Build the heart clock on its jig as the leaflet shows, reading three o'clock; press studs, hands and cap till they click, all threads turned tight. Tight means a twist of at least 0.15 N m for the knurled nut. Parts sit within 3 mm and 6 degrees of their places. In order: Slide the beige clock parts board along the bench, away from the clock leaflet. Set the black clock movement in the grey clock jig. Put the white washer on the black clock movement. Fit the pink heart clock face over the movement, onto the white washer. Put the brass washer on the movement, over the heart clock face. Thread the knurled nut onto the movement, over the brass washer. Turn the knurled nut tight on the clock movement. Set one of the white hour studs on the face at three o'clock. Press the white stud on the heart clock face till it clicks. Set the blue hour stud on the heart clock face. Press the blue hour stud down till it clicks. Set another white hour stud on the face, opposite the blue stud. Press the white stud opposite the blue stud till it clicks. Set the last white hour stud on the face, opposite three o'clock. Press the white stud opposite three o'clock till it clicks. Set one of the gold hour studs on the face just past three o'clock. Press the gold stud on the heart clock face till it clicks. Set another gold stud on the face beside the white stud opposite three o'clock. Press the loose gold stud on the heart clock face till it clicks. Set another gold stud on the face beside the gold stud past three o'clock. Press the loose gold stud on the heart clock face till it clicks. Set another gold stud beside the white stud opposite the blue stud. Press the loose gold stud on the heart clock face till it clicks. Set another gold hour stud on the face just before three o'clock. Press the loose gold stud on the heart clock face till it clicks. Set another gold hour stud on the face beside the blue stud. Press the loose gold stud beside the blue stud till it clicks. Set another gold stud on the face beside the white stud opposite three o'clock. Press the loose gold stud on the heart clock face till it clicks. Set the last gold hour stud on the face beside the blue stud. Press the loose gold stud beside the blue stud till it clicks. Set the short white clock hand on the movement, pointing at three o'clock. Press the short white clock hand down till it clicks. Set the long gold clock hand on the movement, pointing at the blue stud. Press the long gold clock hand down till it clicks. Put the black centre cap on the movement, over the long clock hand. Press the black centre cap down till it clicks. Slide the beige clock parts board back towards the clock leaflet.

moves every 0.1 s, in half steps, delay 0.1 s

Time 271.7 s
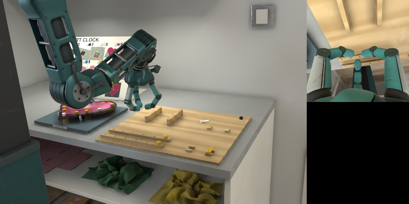C518 R485590509500600500532500405021t500481637i516509637m484509636e444552450

R569528403499520498500
R561540413500518500500
R552550428498516501500
R534550456497510499500
R515542483
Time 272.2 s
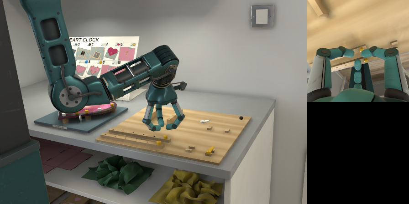C518 R501600486499600501515501401021t500481637i516509637m484509636e443552445

R503528498
R500516500
R500508500
R500504500
R500502500
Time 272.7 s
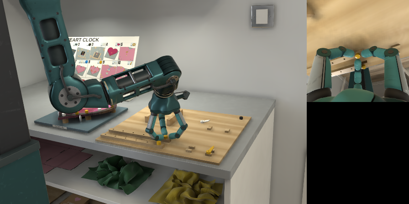C518 R502606485500600500515500401021t500481637i516509637m484509636e443552444

hold
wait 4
Rt500506500i496497500m504498500
R500502500
Rt500505500i496497500m504498500
Rt500505500i495497500m504497500
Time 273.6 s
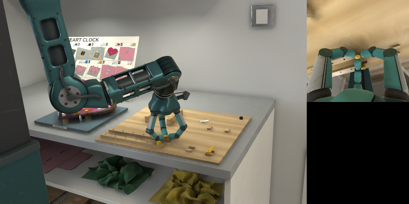C518 R502606485500600500515500401017t500484637i514508637m485509636e443552444

Rt500505500m504497500
Rt500500498i498499498m502499498
Rt500501497i497498496m503498496
hold
Ri497498498m503498498
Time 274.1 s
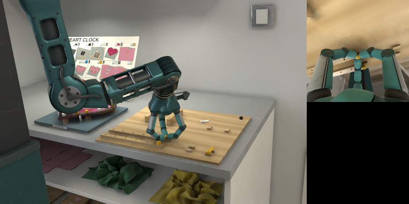C518 R502606485500600500515500401010t500487636i511506636m488507636e443552444

hold
Ri498499499
hold
hold
R500490500
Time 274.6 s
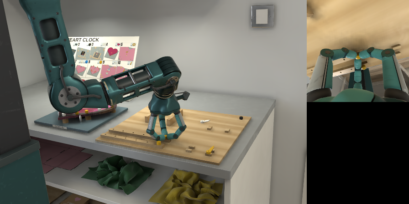C518 R502606485500600500515500401010t500488636i511506636m488507636e443552444

R498478501
R489460509
R477446524500498500500
R452440548500492500500
R428444573500488500500
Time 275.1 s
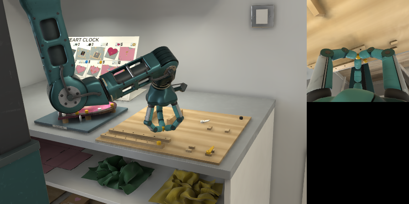C518 R499598487500600500516500401010t500488636i511506636m488507636e442552445

R415458586500486500500
R411470591501486502500
R409480592501486502500
R409486592501486502500
R408492595501488502500
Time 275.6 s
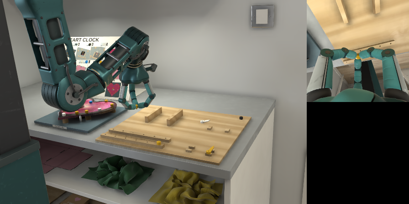C518 R477587510501600499528499404010t500488636i511506636m488507636e441552447

R408496598501488502500
R408502595503490501500
R408504595503490501500
R408506595501490502500
R408506595501492502500
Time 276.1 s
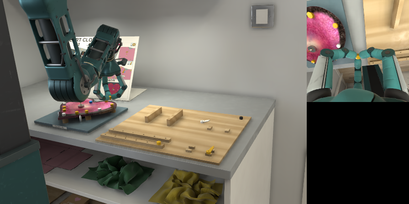C518 R452587536501600499538499408010t500488636i511506636m488507636e441550460

R410510594503492501500t500501500i497498498m503498498
R408512595503492501500
R410512594501494502500
R410514594501494502500
R413518592503494501500
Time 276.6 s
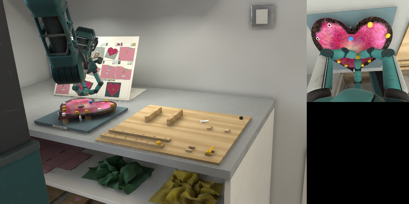C518 R426589561500600499545499411010t500487636i511506636m488507636e435543481

R419522586503496501500
R439524564503498501500
R463524539503498501500
R486522518
R499516506
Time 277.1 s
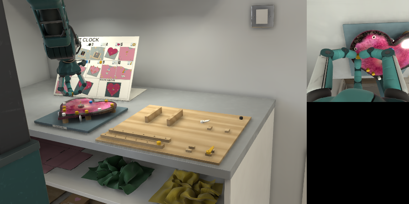C518 R407595581500600499548499412010t500487636i511506636m488507636e427528501

hold
R502506499
hold
hold
Ri498498498
